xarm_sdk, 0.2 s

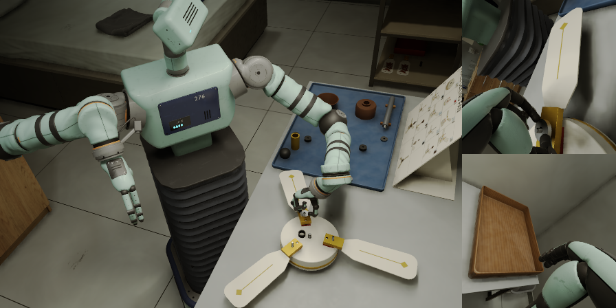R 471 -241 1231, 0 0 -100, 100 0 0, 81, tips 13 -10 103, 18 89 104, 3 90 105. L 419 219 886, 23 -14 -96, 82 56 12, 12, tips 14 -22 91, 14 -55 92, 5 -37 53. Base. Camera 1167 -215 1938, -71 21 -67, 37 92 -10
right.set_servo_cartesian([470.5, -240.7, 1231.2, 179.9, 0.0, 90.0])
right.set_gripper_position(850)
right.move_thumb(12.6, -10.3, 103.3)
right.move_index(17.8, 89.0, 104.3)
right.move_middle(3.4, 89.6, 105.3)
left.set_servo_cartesian([419.3, 218.5, 885.8, 173.1, 14.1, 122.9])
left.set_gripper_position(126)
left.move_thumb(14.0, -21.7, 90.9)
left.move_index(14.4, -55.2, 92.0)
left.move_middle(5.3, -37.3, 52.9)
base.move(0.0, 0.0, 0.0)

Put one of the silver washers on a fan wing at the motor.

right.set_servo_cartesian([470.5, -240.3, 1231.2, 179.8, 0.0, 90.0])
left.set_servo_cartesian([419.2, 219.0, 885.6, 173.1, 14.2, 122.9])
left.set_gripper_position(0)
left.move_thumb(14.0, -24.7, 89.9)
left.move_index(15.4, -51.2, 91.0)
